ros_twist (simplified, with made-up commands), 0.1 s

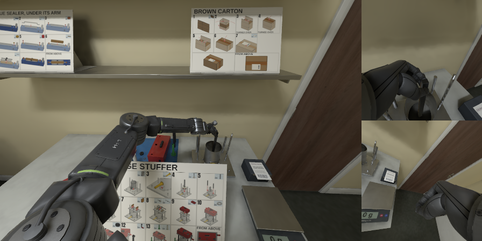R 493 -270 433, 0 0 -100, 100 0 0, 0, tips 12 32 104, 16 40 105, 5 37 57, -8 34 51, -18 34 46. L 727 211 245, 36 -58 -73, -85 -53 0, 8, tips 12 -27 104, 20 -48 105, 5 -49 105, -9 -36 47, -18 -35 43. Base. Head 35 32. Camera 128 51 709, 69 48 -53, 57 -82 0

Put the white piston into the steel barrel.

right_twist: {linear: {x: 0.000, y: 0.000, z: 0.000}, angular: {x: 0.00, y: 0.00, z: 0.00}}
right_gripper: {position: 0.000}
right_thumb: {thumb_x: 0.000, thumb_y: 0.000, thumb_z: 0.000}
right_index: {index_x: 0.000, index_y: 0.000, index_z: 0.000}
right_middle: {middle_x: 0.000, middle_y: 0.000, middle_z: 0.000}
right_ring: {ring_x: 0.000, ring_y: 0.000, ring_z: 0.000}
right_little: {little_x: 0.000, little_y: 0.000, little_z: 0.000}
left_twist: {linear: {x: 0.002, y: 0.004, z: 0.017}, angular: {x: 0.00, y: 0.00, z: 0.00}}
left_gripper: {position: 0.000}
left_thumb: {thumb_x: 0.000, thumb_y: 0.000, thumb_z: 0.000}
left_index: {index_x: 0.000, index_y: 0.000, index_z: 0.000}
left_middle: {middle_x: 0.000, middle_y: 0.000, middle_z: 0.000}
left_ring: {ring_x: 0.000, ring_y: 0.000, ring_z: 0.000}
left_little: {little_x: 0.000, little_y: 0.000, little_z: 0.000}
cmd_vel: {linear: {x: 0.000, y: 0.000}, angular: {z: 0.00}}
head: {pan: 0.00, tilt: 0.00}
